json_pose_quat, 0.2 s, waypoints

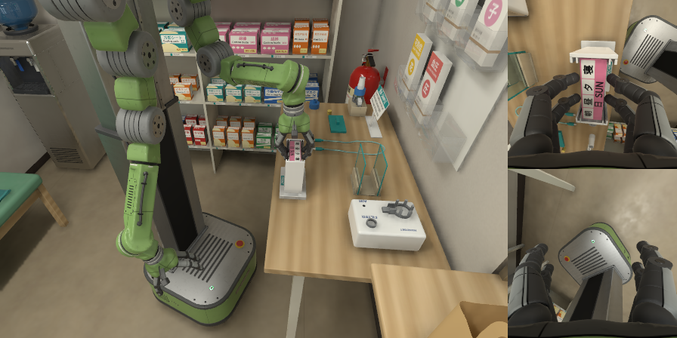R 161 -272 604, 17 23 -96, -58 -76 -29, 126, tips 18 -74 147, 18 74 147, -18 74 147, -18 -74 147. L 392 128 908, 9 3 -100, -93 -36 -9, 39, tips 18 28 146, 18 -27 147, -18 -27 146, -18 28 146. Base. Camera 637 -603 1508, -36 66 -66, 89 46 -3
{"right": {"position": [0.161, -0.272, 0.604], "rotation": [0.138, -0.938, 0.314, -0.044], "gripper": 0.126, "thumb": [0.018, -0.074, 0.147], "index": [0.018, 0.074, 0.147], "middle": [-0.018, 0.074, 0.147], "ring": [-0.018, -0.074, 0.147]}, "left": {"position": [0.392, 0.128, 0.908], "rotation": [0.036, -0.824, 0.564, -0.030], "gripper": 0.039, "thumb": [0.018, 0.028, 0.146], "index": [0.018, -0.027, 0.147], "middle": [-0.018, -0.027, 0.146], "ring": [-0.018, 0.028, 0.146]}, "base": [0.000, 0.000, 0.000]}

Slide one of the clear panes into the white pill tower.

{"right": {"rotation": [0.140, -0.937, 0.316, -0.048]}, "left": {"position": [0.392, 0.128, 0.938], "gripper": 0.041, "thumb": [0.019, 0.029, 0.146], "index": [0.018, -0.029, 0.147], "middle": [-0.018, -0.028, 0.146], "ring": [-0.018, 0.029, 0.146]}, "base": [0.000, 0.001, 0.000]}
